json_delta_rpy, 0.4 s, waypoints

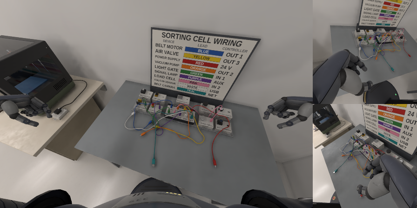R 334 -417 1153, -41 64 -65, 91 37 -21, 16, tips 15 25 124, 15 69 125, 7 44 75, -10 40 66, -22 39 59. L 341 412 1153, -41 -64 -65, -91 35 23, 16, tips 14 -25 125, 15 -68 126, 6 -43 74, -10 -40 66, -21 -39 59. Base. Head 0 50. Camera 128 1 1496, 64 0 -77, 0 -100 0

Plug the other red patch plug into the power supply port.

{"right": {"position": {"x": -47.0, "y": -15.8, "z": -47.8}, "rotation": {"roll": 3.7, "pitch": -4.1, "yaw": 6.5}, "thumb": {"thumb_x": 0.1, "thumb_y": -0.2, "thumb_z": 0.0}, "index": {"index_x": -0.1, "index_y": -0.1, "index_z": 0.0}, "middle": {"middle_x": 0.0, "middle_y": 0.2, "middle_z": 0.1}, "ring": {"ring_x": -0.1, "ring_y": 0.0, "ring_z": -0.2}, "little": {"little_x": 0.7, "little_y": 0.1, "little_z": -0.8}}, "left": {"position": {"x": -0.9, "y": 0.0, "z": 0.9}, "rotation": {"roll": 0.0, "pitch": -0.1, "yaw": 0.0}, "grip": 0.16, "thumb": {"thumb_x": 0.1, "thumb_y": 0.0, "thumb_z": 0.0}, "index": {"index_x": -0.2, "index_y": -0.3, "index_z": 0.0}, "middle": {"middle_x": -0.2, "middle_y": 0.0, "middle_z": -0.6}, "ring": {"ring_x": -0.1, "ring_y": -0.4, "ring_z": -0.1}, "little": {"little_x": 0.4, "little_y": -0.5, "little_z": -0.2}}}
